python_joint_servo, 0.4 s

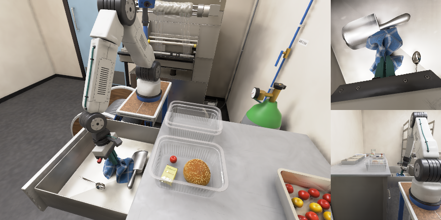R joints 96 35 116 28 34 -119, 240 -551 61, 26 0 -96, -1 -100 -1, 4. Camera 529 -948 655, -15 81 -56, 98 22 5
arm.servo_j([1.674, 0.604, 2.027, 0.484, 0.597, -2.081])
arm.gripper.move(0.004)

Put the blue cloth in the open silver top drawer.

arm.servo_j([1.672, 0.636, 2.028, 0.511, 0.560, -2.113])
arm.gripper.move(0.044)
